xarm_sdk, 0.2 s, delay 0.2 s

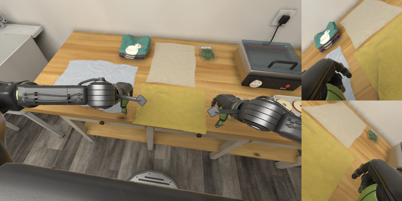R 400 -207 932, 0 -1 -100, 100 9 0, 50, tips 15 2 125, 15 91 126, 6 43 74, -10 41 66, -21 39 59. L 404 148 933, 0 0 -100, -100 4 0, 51, tips 15 -2 124, 15 -92 125, 7 -43 74, -10 -40 66, -22 -39 59. Base. Head 8 56. Camera 105 10 1427, 55 8 -83, 14 -99 0
right.set_servo_cartesian([400.5, -206.6, 932.0, -179.9, 0.4, 95.1])
right.set_gripper_position(446)
right.move_thumb(15.1, 1.8, 124.6)
right.move_index(15.1, 91.2, 125.7)
right.move_middle(6.1, 43.1, 73.8)
right.move_ring(-10.0, 40.6, 66.3)
right.move_little(-21.2, 39.3, 59.3)
left.set_servo_cartesian([403.9, 147.6, 932.7, 180.0, -0.2, -92.3])
left.set_gripper_position(449)
left.move_thumb(14.9, -2.0, 124.4)
left.move_index(15.2, -91.8, 125.2)
left.move_middle(6.7, -43.4, 73.7)
left.move_ring(-9.9, -40.2, 65.7)
left.move_little(-21.6, -39.4, 59.1)
base.move(0.0, 0.0, 0.0)
head.move(8.1, 56.0)

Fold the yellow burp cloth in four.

right.set_servo_cartesian([387.3, -201.7, 925.8, -184.4, 0.6, 94.5])
right.set_gripper_position(288)
right.move_thumb(15.1, 14.3, 124.7)
right.move_index(15.2, 78.2, 125.7)
right.move_middle(5.8, 43.3, 73.4)
right.move_ring(-10.0, 40.6, 66.4)
right.move_little(-21.0, 39.6, 59.4)
left.set_servo_cartesian([390.6, 141.8, 926.5, 184.4, -0.4, -91.8])
left.set_gripper_position(260)
left.move_thumb(14.8, -16.7, 124.4)
left.move_index(15.2, -76.2, 125.3)
left.move_middle(6.7, -43.4, 73.8)
left.move_ring(-10.0, -40.1, 65.5)
left.move_little(-21.2, -39.5, 58.6)
base.move(0.1, 0.1, 0.0)
head.move(7.9, 55.9)
